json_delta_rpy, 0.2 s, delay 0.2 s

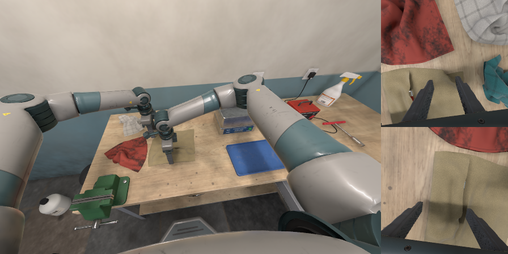R 510 47 949, 0 0 -100, 100 -1 0, 100. L 655 146 977, 1 0 -100, 100 1 1, 50. Base. Head -8 48. Camera 135 -10 1578, 66 -9 -75, -14 -99 0

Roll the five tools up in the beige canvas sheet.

{"right": {"position": {"x": 0.3, "y": -0.3, "z": -8.1}, "rotation": {"roll": 0.4, "pitch": 0.1, "yaw": 0.0}, "grip": 0.76}}
